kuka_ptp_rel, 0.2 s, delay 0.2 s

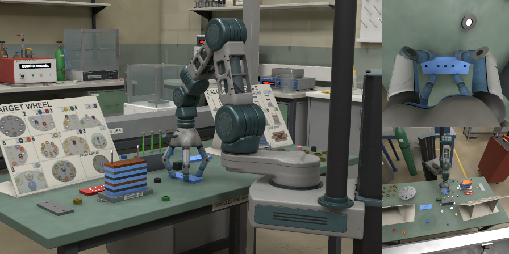R joints 1 37 8 134 0 38 33, 447 -174 882, 1 0 -100, 34 -94 0, 66, tips 0 -43 157, 43 0 157, 0 43 156, -43 0 157. Torso joints 581. Base. Camera -112 1550 1342, 30 -94 -16, -95 -30 1

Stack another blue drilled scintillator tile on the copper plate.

PTP_REL {A1 0.00, A2 0.01, A3 -0.41, A4 -0.09, A5 0.00, A6 0.49, A7 -0.01}
GRIP(45.0)
SET_thumb({thumb_x 0.0, thumb_y 3.6, thumb_z -0.4})
SET_index({index_x -4.3, index_y 0.0, index_z -0.8})
SET_middle({middle_x 0.0, middle_y -4.5, middle_z -1.2})
SET_ring({ring_x 4.8, ring_y 0.0, ring_z -0.7})
